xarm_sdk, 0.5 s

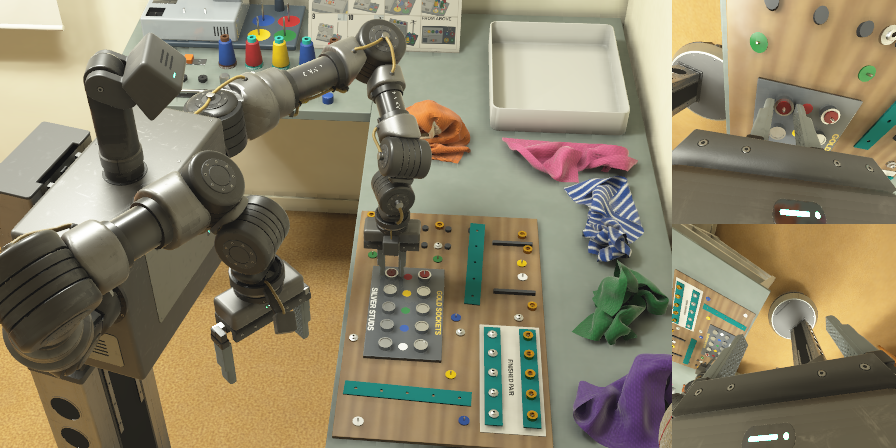R 372 -212 456, 0 0 -100, -50 -86 0, 110. L 355 404 38, 0 0 -100, 97 24 0, 28. Base. Camera 790 -994 1452, -28 70 -66, 94 35 -3
right.set_servo_cartesian([371.9, -211.9, 455.9, -179.9, -0.2, -30.3])
right.set_gripper_position(850)
left.set_servo_cartesian([354.5, 404.0, 37.5, -179.9, 0.1, 103.9])
left.set_gripper_position(216)
base.move(0.0, 0.0, 0.0)

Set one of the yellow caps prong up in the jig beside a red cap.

right.set_servo_cartesian([371.9, -212.2, 455.9, -179.9, -0.2, -30.3])
left.set_servo_cartesian([400.5, 427.6, 68.5, -179.9, 0.2, 103.9])
left.set_gripper_position(234)
base.move(0.1, 0.0, 0.0)
